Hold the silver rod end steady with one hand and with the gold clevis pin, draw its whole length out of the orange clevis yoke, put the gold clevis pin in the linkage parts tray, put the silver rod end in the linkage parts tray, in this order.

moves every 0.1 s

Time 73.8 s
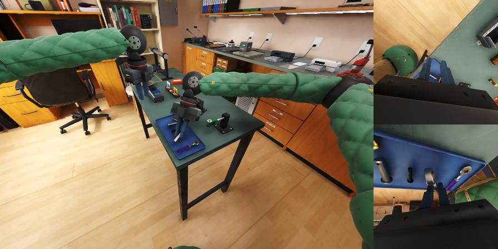C539 R491593345472585454586500448014e630545346 L451567383495600503551500586023e342526326

R500509497496500503500 L500498498
R500506498
R500503499
hold
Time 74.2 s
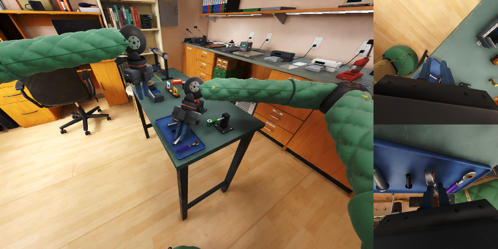C539 R491596345470582451586501448014e631549345 L451567383495600503551500586023e341526326

hold
R501499499500500500518
hold
hold
hold
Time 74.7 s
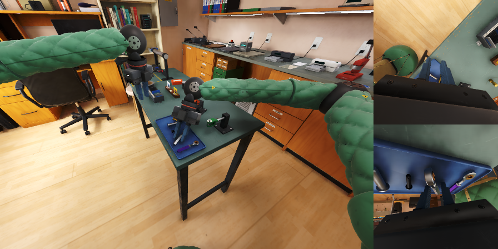C539 R491596345470582451586501448032e631549346 L451567383495600503551500586023e342526326

hold
hold
R501497499
R502491501
R503482503e500494500
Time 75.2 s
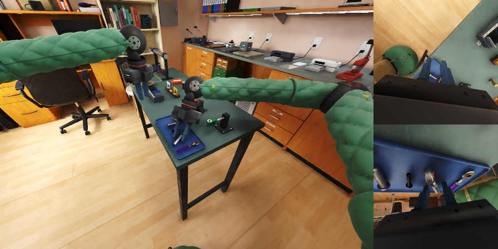C539 R491594345470582451586501448032e631549345 L451567383495600503551500586023e341526326

R504469505e498486500
R505458507e499480499
R507453509
R507455509
